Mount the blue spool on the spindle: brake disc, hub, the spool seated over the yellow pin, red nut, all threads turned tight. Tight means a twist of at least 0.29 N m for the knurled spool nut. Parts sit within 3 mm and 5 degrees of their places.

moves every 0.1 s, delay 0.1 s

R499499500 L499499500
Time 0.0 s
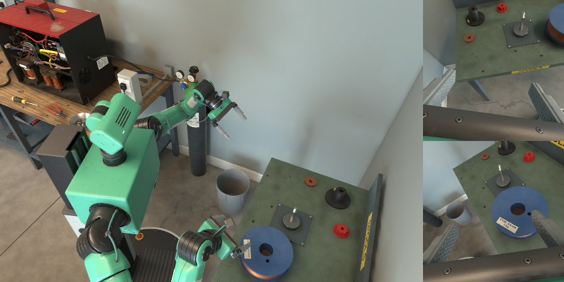C545 R517723376554561557566511426110e461756285 L524725500566566464437523426110e459760572

Re496492494
Re488479484
Re483471479
Re483470480
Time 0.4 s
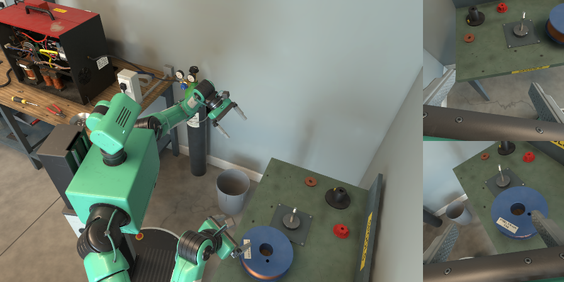C545 R517723376555561557566511426110e459751281 L524725500566566464437523426110e459760572

Re484470483
Re485472485
Re488479489
hold
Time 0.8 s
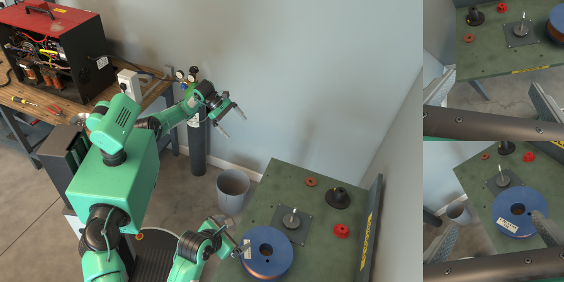C545 R517723376555561557566511425110e452738274 L524725500566566464437523426110e459760572

hold
hold
hold
B501503498
B503511493
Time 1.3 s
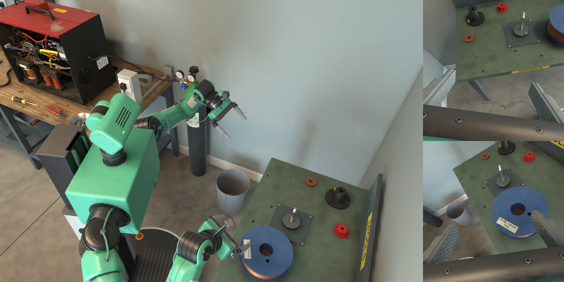C545 R517723376554561557566511426110e451736273 L524725500566566464437523426110e459760572

B507522487
B511532480
B514542474
B516550470
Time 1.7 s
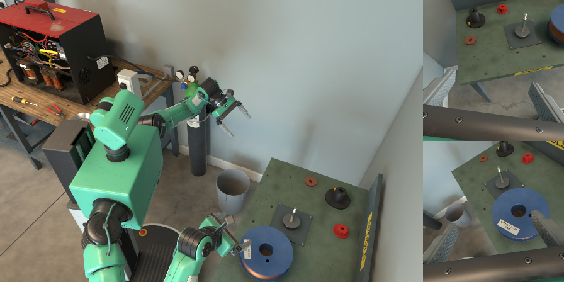C545 R518723379557561556563511423110e449736279 L530724503565566462434523428110e468760578

B518556466
B520560463
B522562461
B522562461
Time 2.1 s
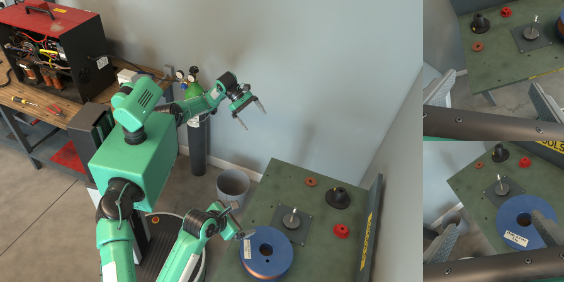C545 R524723391562561549555511417110e444736297 L548725512560566455427523435110e494760593

B521561461
B519558464
R497499499 B518553467
B515545472
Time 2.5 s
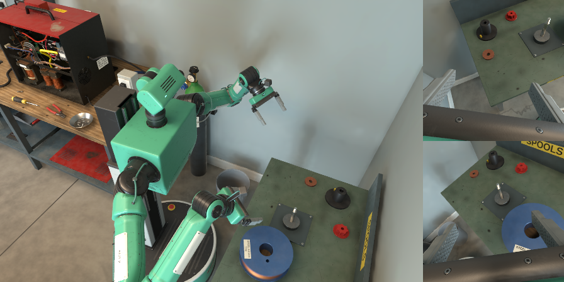C545 R532723402567561542545511411110e442736318 L570725520555566449420523444110e525760606

B512537477
B509528483
B505517489
hold
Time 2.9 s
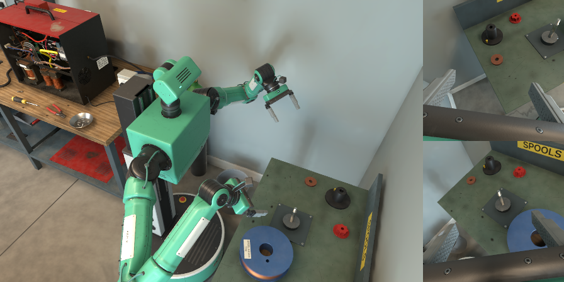C545 R538723409570561537538511408110e441736331 L584725524551566445416523450110e546759613

hold
hold
hold
hold
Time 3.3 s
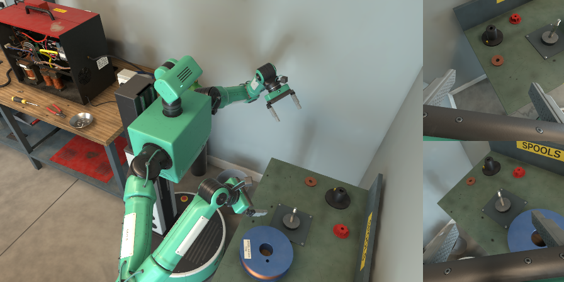C545 R537723408570561536538511408110e441736332 L584724523551566445416523451110e547760613

hold
hold
hold
L504511494500500501465
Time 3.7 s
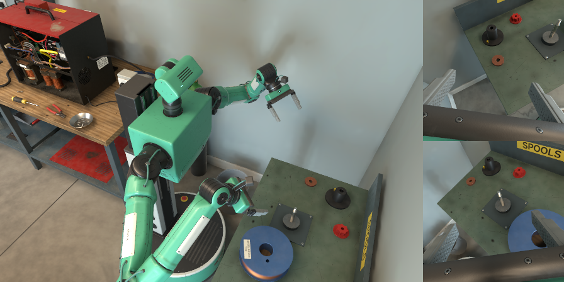C545 R538723409570561536538511408110e441736333 L585725524550566444416523451110e547760613

L510524488499499503500
L515536482499499504500
L517542479498499504500
L518545477498498504500
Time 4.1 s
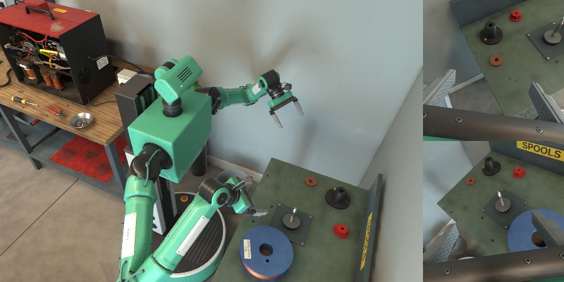C545 R538723409570561536538511408110e441736333 L589734519548568444416519450110e546765611

L518545477498498504500e494526484
L518546477499498505500e495526482
L518546477499498505500e495524481
L518545477498499504500e495523480
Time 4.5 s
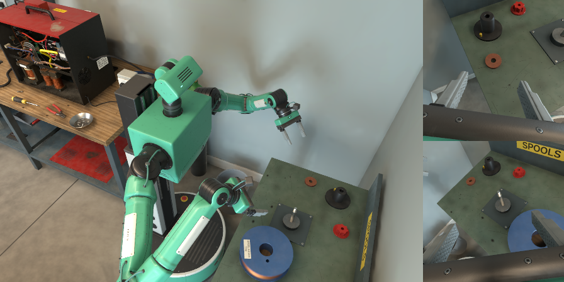C545 R538723409570561536538511408110e441736333 L598754509545569444416512447075e543776605

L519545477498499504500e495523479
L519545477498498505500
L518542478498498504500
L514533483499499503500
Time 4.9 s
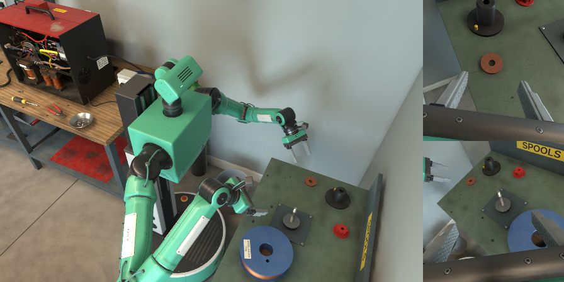C545 R538723409570561536538511408110e441736333 L607774498541571443416504446075e541785596

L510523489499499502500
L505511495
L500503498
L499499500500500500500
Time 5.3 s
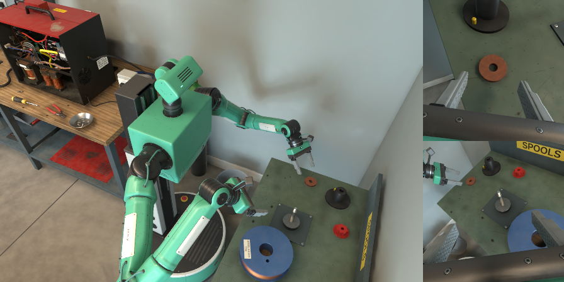C545 R538723409570561536538511408110e441736333 L612786493539572442417500444075e540790591

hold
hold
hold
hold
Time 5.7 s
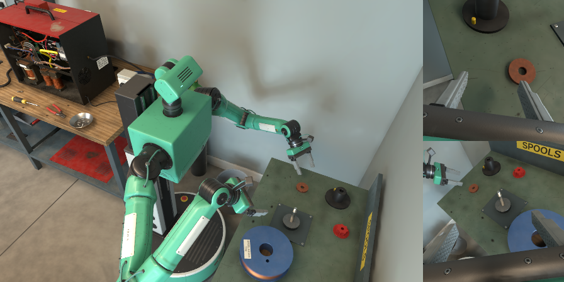C545 R538723409570561536538511408110e441736333 L612786493539572442417500444075e540790591

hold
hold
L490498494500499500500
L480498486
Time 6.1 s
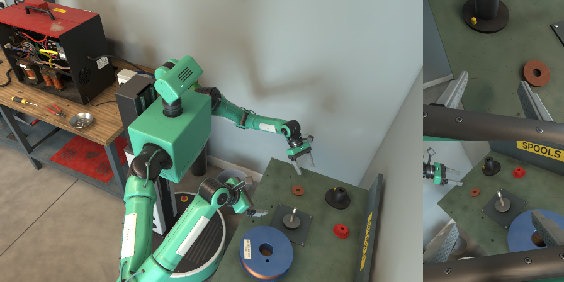C545 R538723409570561536538511408110e441736333 L612786493539572442417500444075e540790591

L471499479501498501500
L467499476501498501500
L471498480501498501500
L479498486
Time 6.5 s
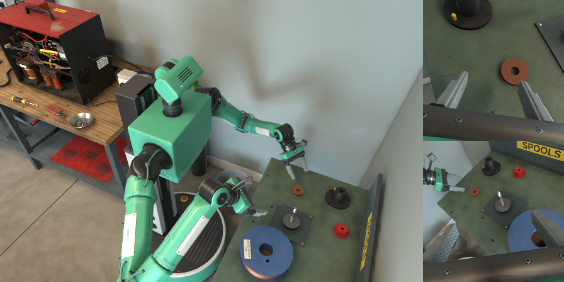C545 R538723409570561536538511408110e441736333 L601785484540573444418500442075e540793585

L489499493
Le498504494
hold
hold
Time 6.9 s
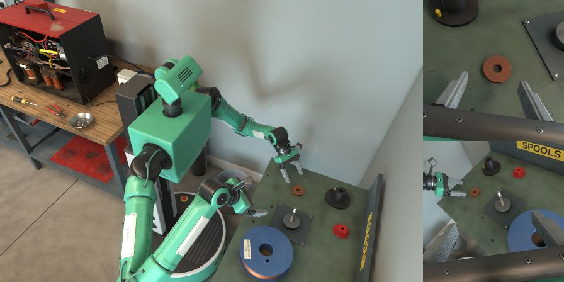C545 R538723409570561536538511408110e441736333 L596785480540573445419500441075e539795582

hold
hold
L499499501
hold
hold
L499499501
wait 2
L503506494
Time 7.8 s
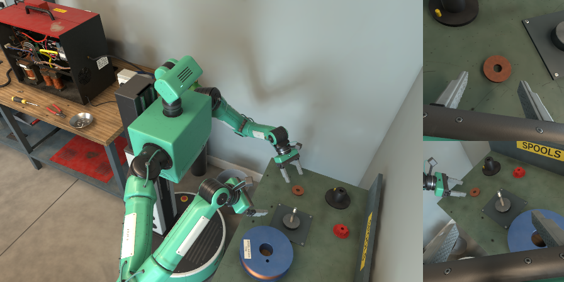C545 R538723409570561536538511408110e441736333 L595785480540573445419500441075e539796581

L506514487
L508519483
L508520481499499499500
L507517484
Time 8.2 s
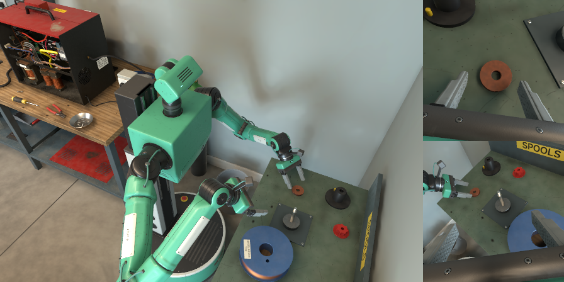C545 R538723409570561536538511408110e441736333 L599792475540573445419500441075e539797578

L505512488
L502506494
hold
hold
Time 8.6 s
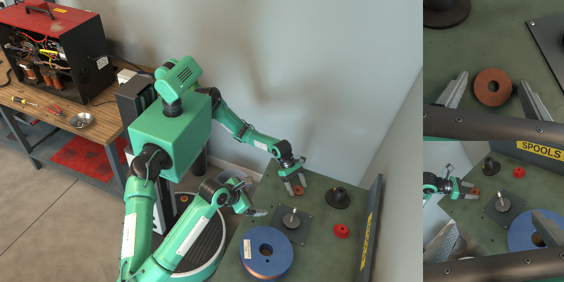C545 R538723409570561536538511408110e441736333 L601796470541573445419500441075e538800573

L500499501
L500499501500500500460
L500499500500500500460
L500499500500500500460
L500499500500500500460
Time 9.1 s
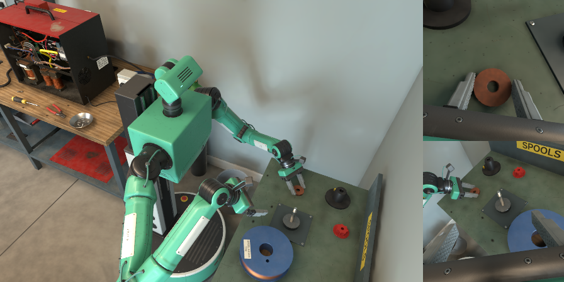C545 R537723409570561536538511408110e441736333 L601796470541573445420500441054e538800573

L499499501500500500490
L499499501500500500490
L499499501500500500490
hold
L499497501
L500485502500498500500
L499471503500495500500
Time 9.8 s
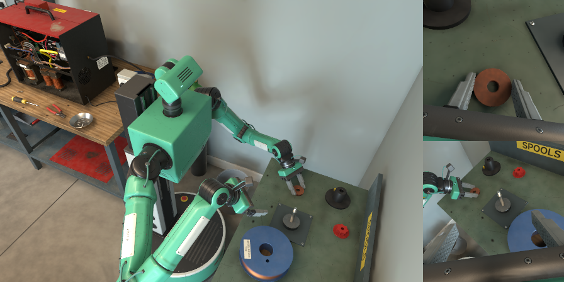C545 R538723409570561536538511408110e441736333 L601796470541573445419500441053e539800573

L496458507500493500500
L493450513500491500500
L489449519500490500500
L487450521500490500500e528477502
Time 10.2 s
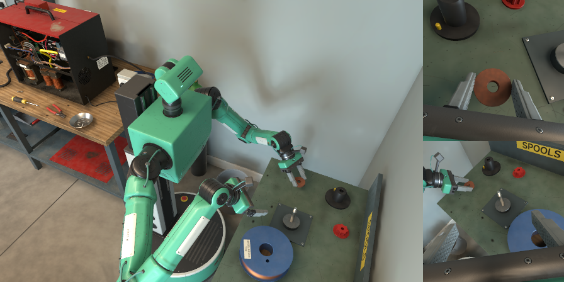C545 R538723409570561536538511408110e441736333 L599780473546573449426500433053e545797570

L486450515500490500500e541462507
L485451505500490500500e547453500
L486459485500489500500e548453480
L488470466500489501500e545455462
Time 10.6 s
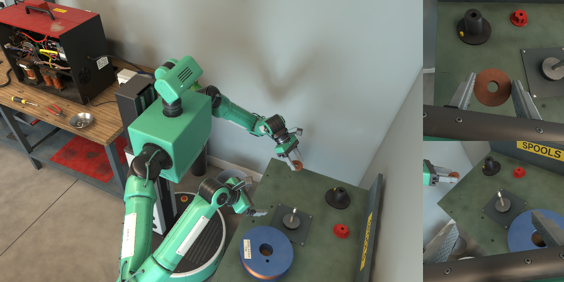C545 R538723409570561536538511408110e441736333 L593759479553573457437500422053e561783570

L489487455501490501500e536461456
L489503452500490500500e526467458
L490518455499490500500e518474466
L491526461499491500500e512479472
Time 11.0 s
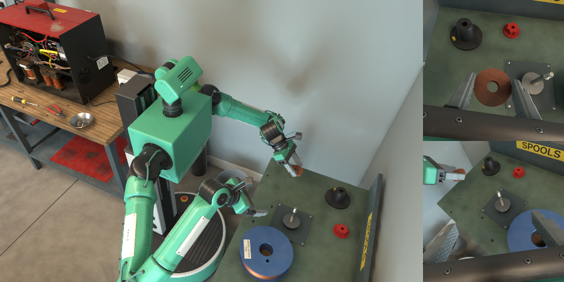C545 R538723409570561536538511408110e441736333 L589752461559573467451501413053e577765553

L493525471500494500500e507484477
L495519480500496500500e505489485
L497510490e502494491
hold
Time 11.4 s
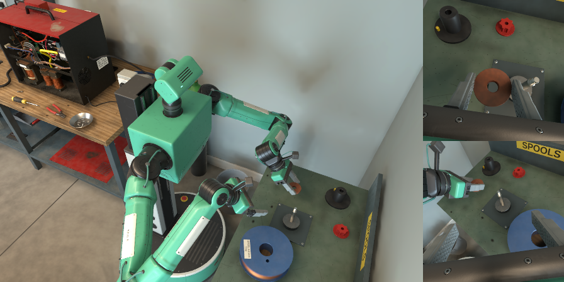C545 R537723409570561536538511408110e441736333 L586762447563573474461501408053e581758543

hold
hold
hold
L499500490e503492491
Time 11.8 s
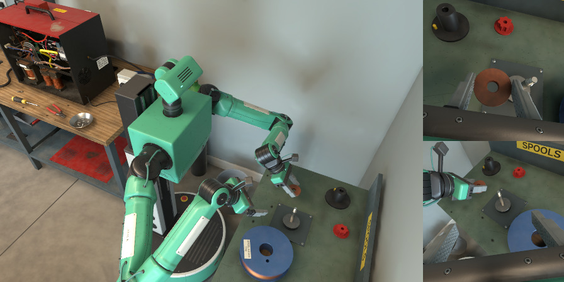C545 R537723409570561536538511408110e441736333 L586763446563573474461500408053e581757542

L498501478e506483481
L497501468e507476473
L497502464e506472469
L498501469e505472474
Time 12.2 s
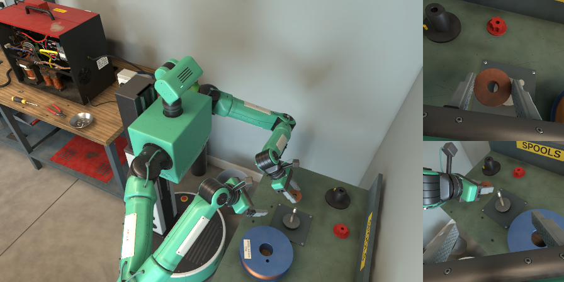C545 R538723409570561536538511408110e441736333 L586764438563573474461501408053e583751535

L498501477e503478481
L498504489e502486491
L499508498e502493500
L500513502e502493502
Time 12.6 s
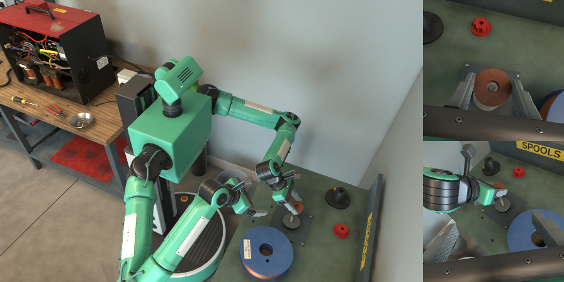C545 R537723408570561536538511408110e441736333 L585765427563573474461501408053e585741527

L499518502e502493502
L499523501e500501502
L499527501e498511503
L499532502e496517502
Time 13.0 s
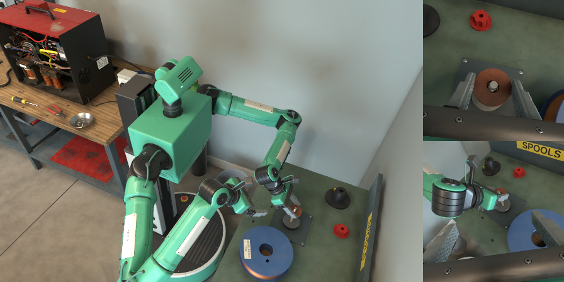C545 R537723409570561536538511408110e441736333 L585773427563573474461500408054e585739527

L499533502e496518503
L499528501e496515501
L499523501
L499512501
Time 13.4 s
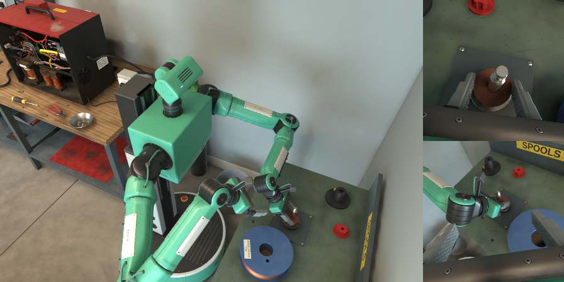C545 R537723409570561536538511408110e441736333 L585787427563573474461500408053e584746528

hold
hold
hold
L500499501500500500500
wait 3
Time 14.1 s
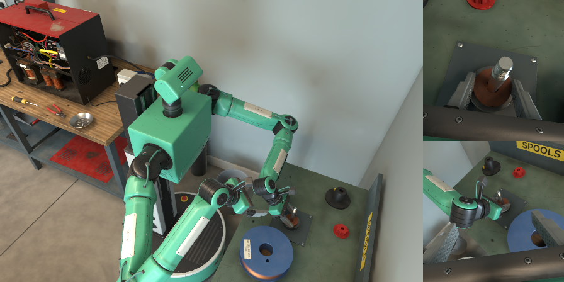C545 R537723409570561536538511408110e441736333 L585790427563573473461501408053e583748528

L500499501500500500520
hold
hold
L499499501
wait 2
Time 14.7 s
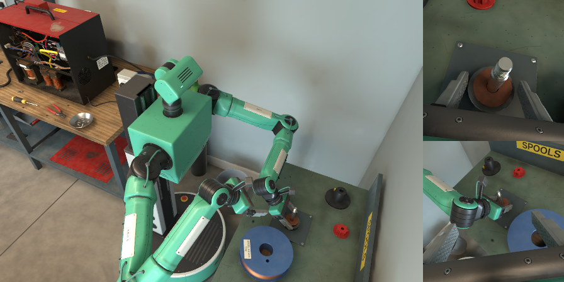C545 R537723409570561536538511408110e441736333 L585790427563573474461501408073e583748528

L500494502500499500500
L500482502500497500500
L500468502500495500500
L500455502500493500500e506467488
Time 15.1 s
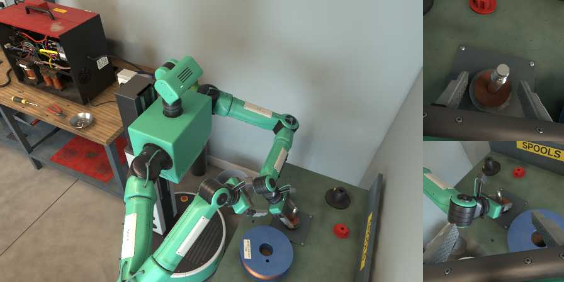C545 R537723409570561536538511408110e441736333 L586785427564573476464501407073e584746528

L501446503500492500500e509443487
L502443503500491499500e507437488
L508447507500489499500e503445492
L520456515500487499500e501462502
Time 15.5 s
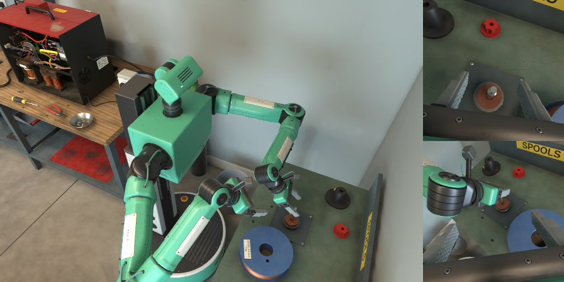C545 R537723409570561536538511408110e441736333 L586763428567572483475501403073e587726523

L531472522500487499500e503468515
L539495528500488499500e504482523
L542513529499490499500e504498525
L543523529500491499500e504510525
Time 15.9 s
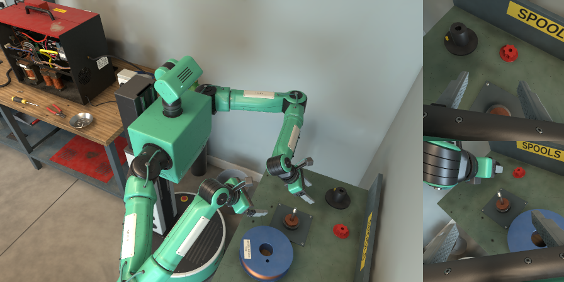C545 R537723409570561536538511408110e442736333 L600755438570571496494500400073e588712528

L542525529500491499500
L541525529500491499500
L540525528500492499500
L539524527500492499500
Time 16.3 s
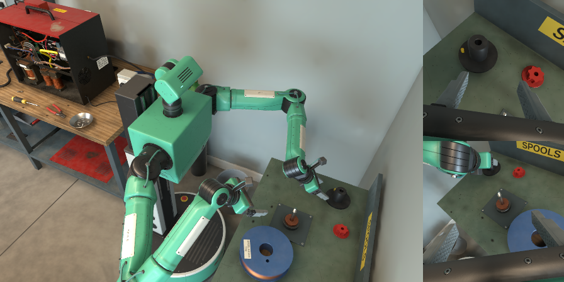C545 R537723409570561536538511408110e441736333 L618766450570571505507500400073e589717538

L536523526500492499500
L528517520500494499500
L518511513500497499500
L507504506
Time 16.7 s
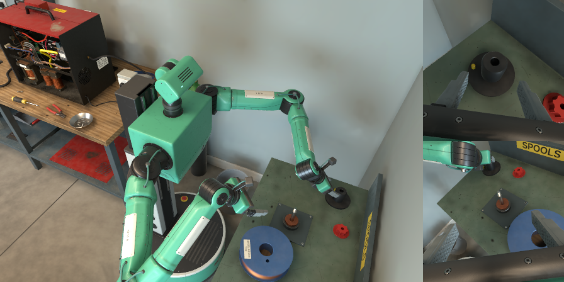C545 R538723409570561536538511408110e441736333 L633775459570570513517500402073e589722544

L501500502
hold
hold
L506508502
L513517502
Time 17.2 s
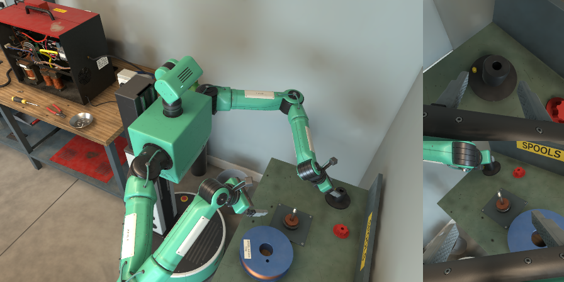C545 R537723409570561536538511408110e441736333 L634775460571570513518500402073e589723545

L518523502
L519524502e499511495
L517521502499500499500e499509495
L513516502e499508495
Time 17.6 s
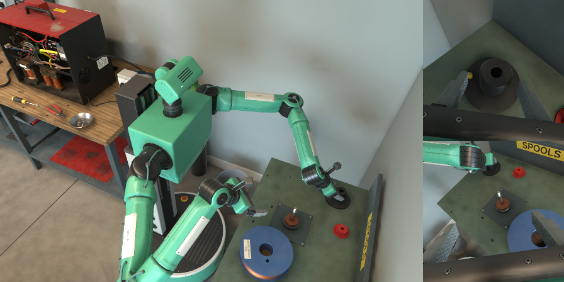C545 R538723409570561536538511408110e441736333 L641784461570570513518500402073e589727544

L506508501
L501502501500500500500
hold
hold
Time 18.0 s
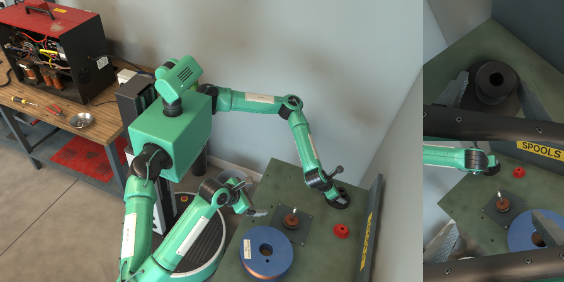C545 R537723409570561536538511408110e441735333 L645789461571569513518500402073e588729543

hold
R496510492499499500500 L500499501500500500460
R492523483498497501500 L501499500500500500460
R488533474497496501500 L500498500500500500460
R487539469496495501500 L499498500500500500460
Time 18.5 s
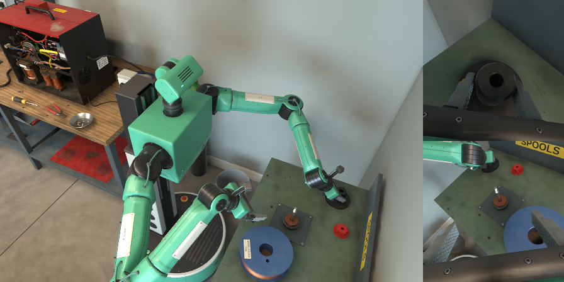C545 R536728405569562537540510409110e434736332 L645789461571569513518500402050e588729543

R486542467496495502500 L499498501500500500490
R485542467496495502500 L499498501500501500490
R485542467496495502500 L500494500500505500490
R486542468495494502500 L500489499499509500500
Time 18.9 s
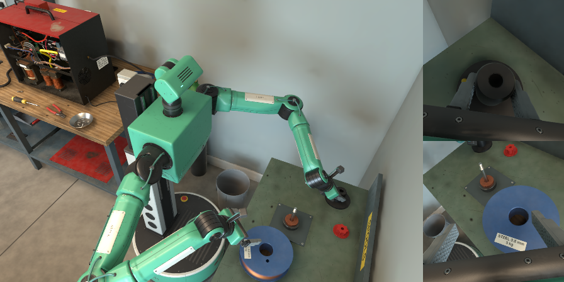C545 R531746390565566538546506411110e412733334 L645789461571570512517500402050e588729543

R486542468495495502500 L499485498499514500500
R487540469496495501500 L497483497500517499500
R489532475497496501500 L495482496500518499500
R492522483497497501500 L494484496500519500500
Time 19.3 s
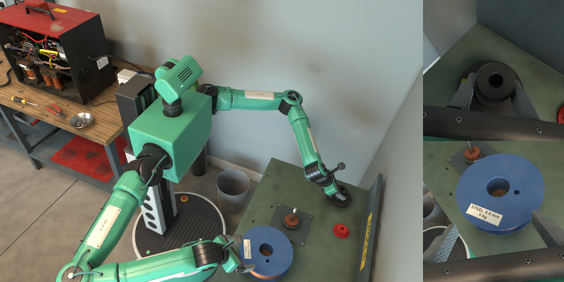C545 R526764376561569539553502415110e401726337 L645784459572569498498500400050e588726550

R495511492 L493485495499519500500
L492486494499519500500e499489516
Re502502499 L489487494500519500500
L488487494500519500500
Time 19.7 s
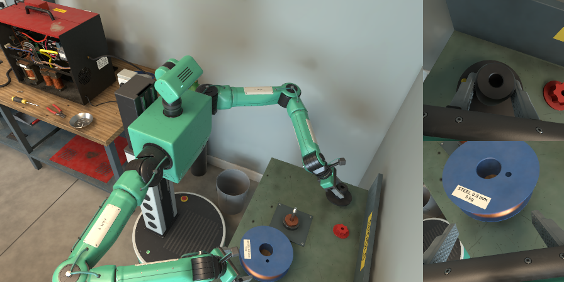C545 R524771371559571539555500416110e399725337 L642778457569569478470499405050e588722559

L486487492499519500500
L484491493500518501500
L484490492500519500500
L484490492500519500500
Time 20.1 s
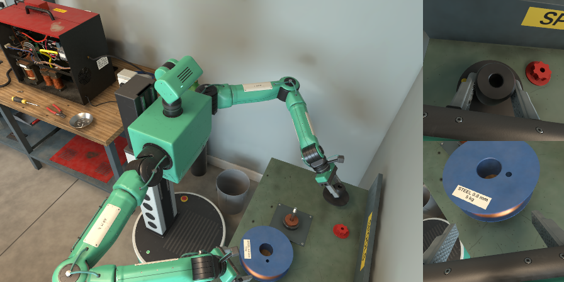C545 R524771371559571539555500416110e399724337 L636773453560569460444500417050e587718565

L482490492499519500500
L482490492499518500500
L482491492500519500500
L483490492500519500500
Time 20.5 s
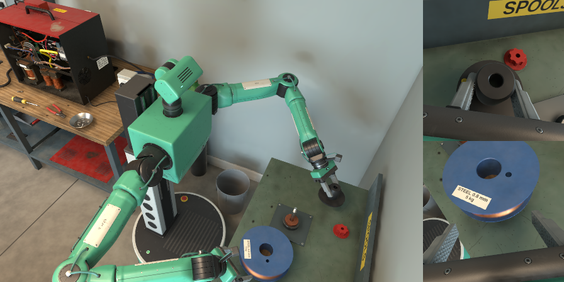C545 R524771371559571539555500416110e399725337 L629770449546569444423500436050e585716569

L483490493500519500500
L482491494500519500500
L482490493500519500500
L482490493499519500500
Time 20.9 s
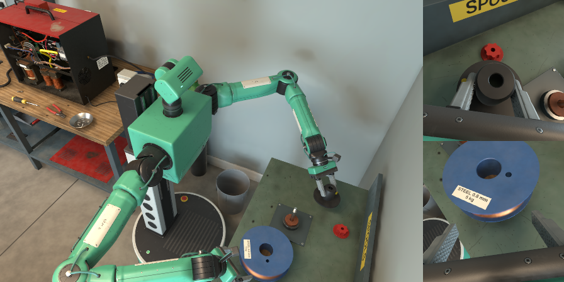C545 R524771371559571539555500416110e399725337 L622766445528570434408500461050e585713571

L481490493499519500500
L481490494500518500500
L481490494500519500500
L481491494500519500500
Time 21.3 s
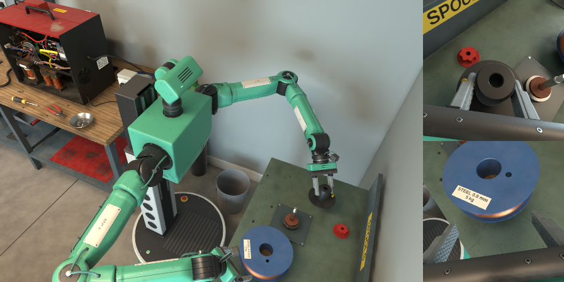C545 R524771371559571539555500416110e399725337 L614762442509569429401500487050e585714570

L482491495499519500500
L482490495499519500500
L482490495500519500500
L483491495500518499500
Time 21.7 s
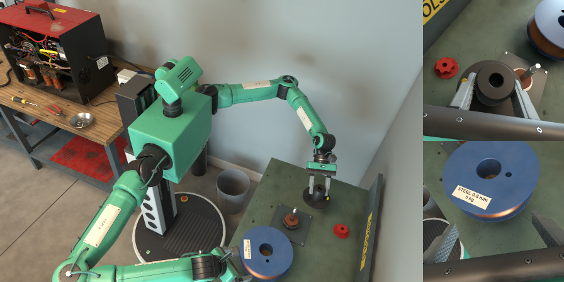C545 R524771371559571539555500416110e399725337 L606759439488569429401500516050e586719567

L486492497499514499500
L490494499499510500500
L495497500
hold
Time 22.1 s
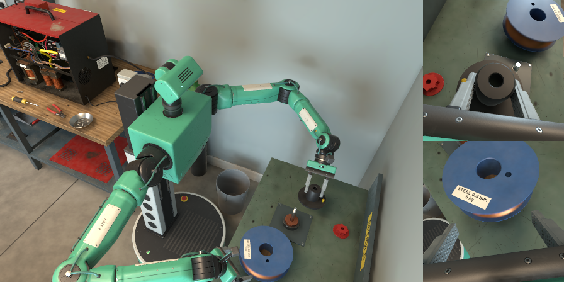C545 R524771371559571539555500416110e399724337 L600756437473569433407500537050e587721563

L499498501500500500500
hold
hold
hold
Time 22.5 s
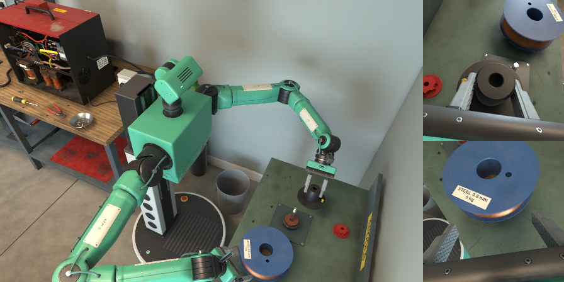C545 R524771371559571539555500416110e399724337 L600756436473569433408500538050e587721562

R499498501
R499498502
hold
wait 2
L490500496e501497495
